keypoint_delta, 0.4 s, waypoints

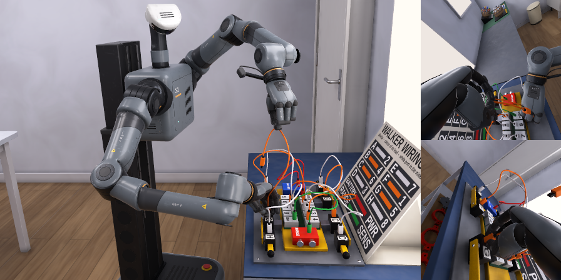R 144 563 1049, 42 90 14, 41 -33 85, 0, tips 15 46 120, 25 65 126, 6 55 124, -13 54 121. L 177 312 1067, 0 100 0, -28 0 96, 0, tips 18 -38 108, 24 -50 109, 6 -45 63, -14 -43 56. Base. Camera 623, -1 30 95, 100 5 0

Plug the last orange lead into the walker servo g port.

R500501499485512469514489529t503472504i500505499m500517501r498516500 L500500499499500505501500496t501489494i499510492m500500500r500500500 B500500500
